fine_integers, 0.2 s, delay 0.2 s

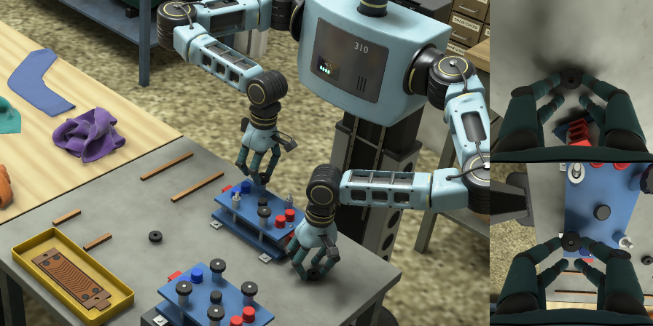R 348 -38 113, 0 0 -100, 100 8 0, 24, tips 19 -20 131, 19 20 131, -19 12 129, -19 -12 129. L 408 185 15, 0 0 -100, 87 -49 0, 25, tips 19 20 131, 19 -21 132, -19 -19 131, -19 20 131. Base. Camera 1441 819 1125, -63 -52 -58, -68 73 9
34796,-3796,11294,-21250,-23124,13,2354,1859,-1995,13106,1857,1979,13132,-1857,1170,12904,-1857,-1210,12922,40848,18548,1534,-27107,-15801,-33,2526,1864,2024,13148,1857,-2122,13165,-1857,-1859,13087,-1857,1984,13064,0,0,0

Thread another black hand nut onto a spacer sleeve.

33088,-2932,11237,-30181,-8672,37,869,1855,-1276,12923,1857,798,12814,-1857,1068,12854,-1857,-1034,12824,40835,18530,2554,-27106,-15802,-31,669,1864,312,12433,1857,535,11973,-1857,335,12074,-1857,-207,12153,15,1,0
